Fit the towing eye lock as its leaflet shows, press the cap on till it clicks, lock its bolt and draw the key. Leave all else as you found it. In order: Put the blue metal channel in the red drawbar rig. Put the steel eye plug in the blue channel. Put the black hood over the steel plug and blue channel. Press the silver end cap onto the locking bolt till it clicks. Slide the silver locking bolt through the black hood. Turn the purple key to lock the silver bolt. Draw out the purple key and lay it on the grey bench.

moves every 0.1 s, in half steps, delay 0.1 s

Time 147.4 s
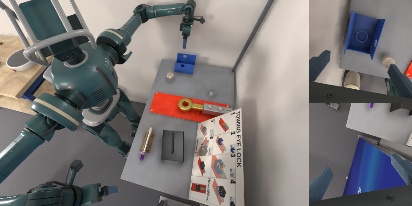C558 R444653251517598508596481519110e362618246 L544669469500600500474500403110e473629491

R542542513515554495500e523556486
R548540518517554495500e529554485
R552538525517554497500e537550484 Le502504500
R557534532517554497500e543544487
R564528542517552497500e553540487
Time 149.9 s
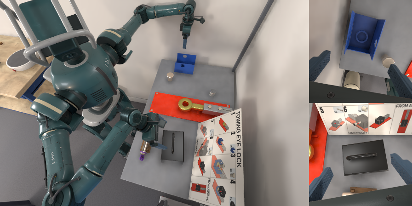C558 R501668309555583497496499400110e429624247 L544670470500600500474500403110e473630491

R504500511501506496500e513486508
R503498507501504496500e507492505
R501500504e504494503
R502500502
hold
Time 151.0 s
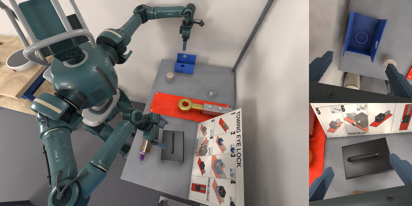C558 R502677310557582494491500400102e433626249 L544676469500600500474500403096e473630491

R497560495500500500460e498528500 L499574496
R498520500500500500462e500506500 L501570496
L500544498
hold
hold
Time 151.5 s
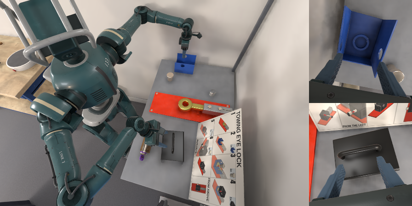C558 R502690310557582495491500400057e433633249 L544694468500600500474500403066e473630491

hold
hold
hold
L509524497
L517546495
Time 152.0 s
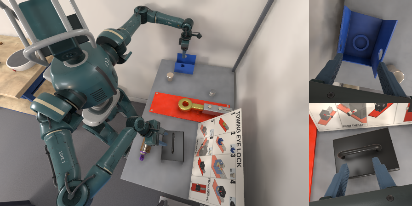C558 R502690310557582495490500400046e433632249 L544696468500600500474500403066e474630491

L515546495500502500500
L507536497
L500534500
L498532500500500498524
L500520500
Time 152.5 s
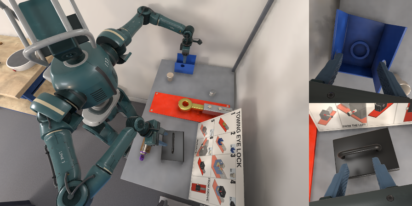C558 R502690310557582495490500400046e433632249 L546706467500600500473500404066e477631489

L500510500
hold
hold
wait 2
L500470502
L500436502
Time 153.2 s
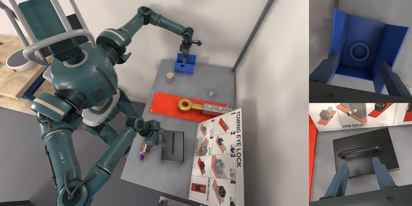C558 R502690310557582495490500400046e433632249 L546707467501600500473500404080e477631489

L505408497
L498404487
L487416471
L478434453
L467458433
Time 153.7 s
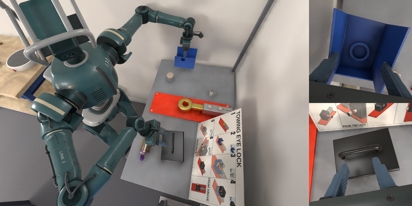C558 R502690310557582495490500400046e433632249 L544688464500600500474501404080e474630491

L459476422
R498500498 L454488417
L456490417
L456490417500500502500
L456490415
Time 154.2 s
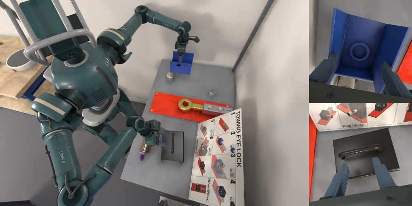C558 R502690310557582495490500400046e433632249 L534686445501600501474501404080e474630491

L456490415
L456490417
L455490419
L455492419500500500500
Re500500498 L456492417e551492466
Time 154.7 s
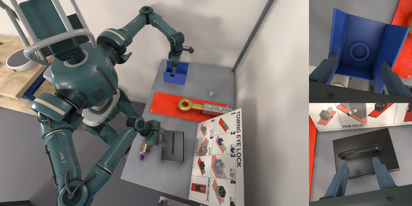C558 R502690310557582495490500400046e433632249 L521685421501600501474501403080e485629485

L456490417e556490457
L457488418e557486453
L455492419e561490444
L455494419e559490439
L457500421500500502500e559496431
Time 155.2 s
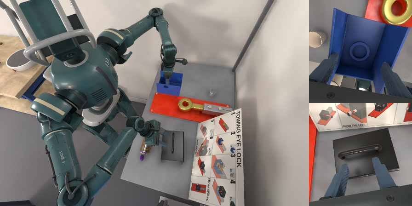C558 R502690310557582495490500400046e433632249 L511685400501600501475501403080e498627474

L466516437e545502437
L475536455e533510453
L487550480
L497552493
L506550499
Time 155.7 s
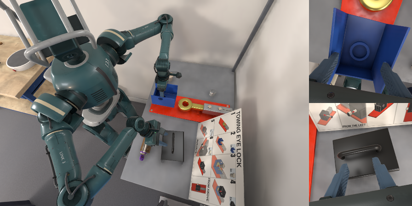C558 R502690310557582495490500400046e433633249 L503694385501600500475500403080e509630460

L519538495
L532516491
L541498489
L547488488
L544488489
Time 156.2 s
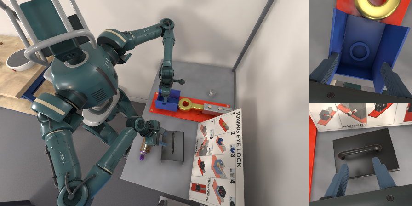C558 R502690310557582495490500400046e433633249 L509705384500600500474500403080e510634457

L526490492
hold
L498490500
hold
hold
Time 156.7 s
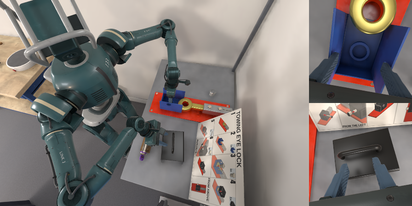C558 R502690310557582495490500400046e433633249 L516705382500600500474501403080e511634455

hold
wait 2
L511492494498500498500
L526492488
L539492484
L541490485
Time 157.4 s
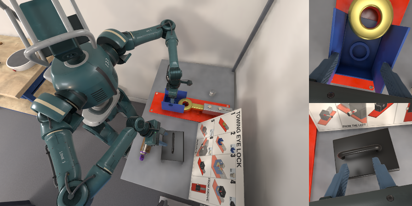C558 R502690310557582495490500400046e433633249 L520705381501600500475500403080e512634454

L543490487e509488481
L543490487
L545488487
L545488487
L544490489
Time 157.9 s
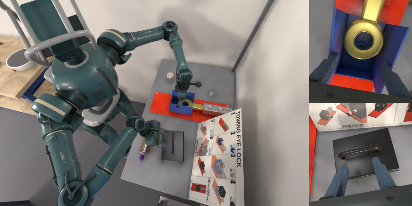C558 R502690310557582495490500400046e433633249 L532705377501600500474500403080e514633449

L541490489
L524490492
L507488497
hold
hold
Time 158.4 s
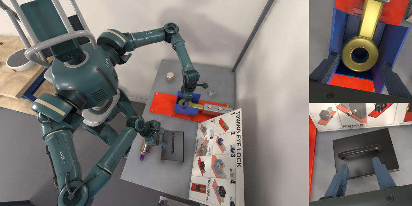C558 R502690310557582495490500400046e433633249 L539705375501600500474500403080e515634445

L500490500
hold
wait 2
L500492498
L503494496498500498500
L503498496
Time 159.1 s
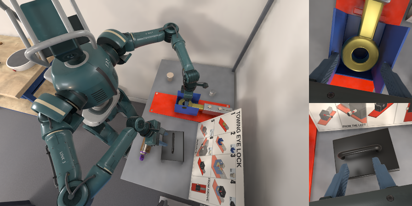C558 R502690310557582495490500400046e433633249 L539705375501600500475500403080e516634445

L500500498500500500490
L500500500500500500490
L498502502500500500490
hold
hold
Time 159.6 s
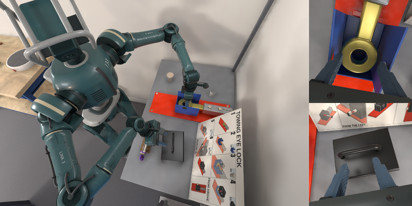C558 R502690310557582495490500400046e433633249 L540705375502600500475500403066e516634445

hold
hold
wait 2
L497468508500502500504
L493440517500506500500
L486452544500518500500
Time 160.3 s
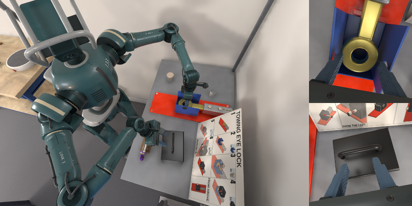C558 R502690310557582495490500400046e433633249 L539703375502600500474500403066e515633446

L476484571500528502500
L471498584500534500500
L469500586502536500500
L467500584502536500500
L469500584502536500500e443494573
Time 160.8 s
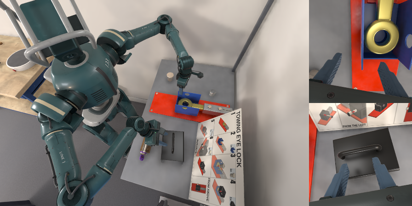C558 R502690310557582495491500400046e433633249 L532697396502600499448500415070e503631468

L469500586502536500500e439492569
L469500586502534502500
L469500586502534502500
L469500586502536500500
L469502584500536500500
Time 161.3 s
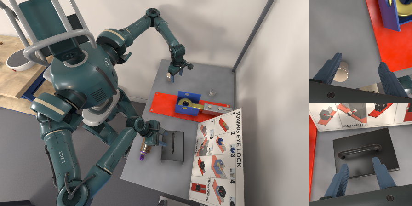C558 R502690310557582495491500400046e433633249 L524697417501600500425501434070e489630482

L470502582500536500500
L473508572502532500500
L480520559502528500500
L488538534502520500500
L495550515502512500500
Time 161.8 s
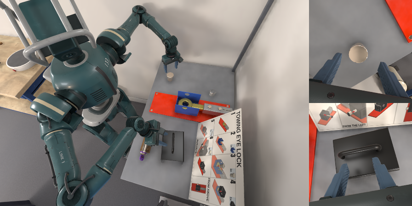C558 R502690310557582495491500400046e433633249 L517699437501600500408501461070e468630493

L499534504
L500512502
hold
hold
L502520500
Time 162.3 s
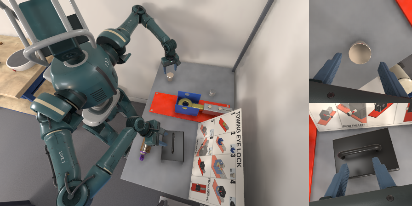C558 R502690310557582495490500400046e433632249 L516706439501600500406501466070e468630493

L504540501
L502544502
L500536500
L500532500
L500530500
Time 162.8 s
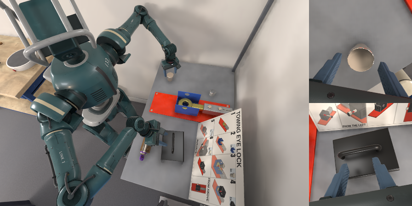C558 R502690310557582495490500400046e433632249 L517714440501600501406501466070e471630492

L500518500
hold
hold
L500498500500500500460
L500500500500500500460
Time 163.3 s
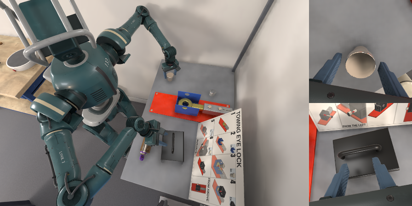C558 R502690310557582495490500400046e433632249 L516718440501600501406501466070e473631491

L500500500500500500460
L500500500500500500460
L500500500500500500460
L500500500500500500490
L500500500500500500490
L500500500500500500490
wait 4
L500466500
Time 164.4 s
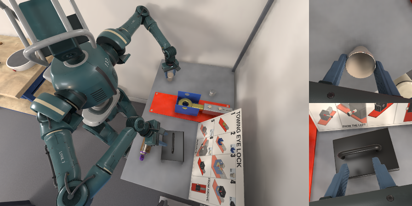C558 R502690310557582495490500400046e433632249 L516718440501600501406501466051e473631491

L500434500
L502418498
L500414498e474502510
L500416500e477504506
L502418500e483504505
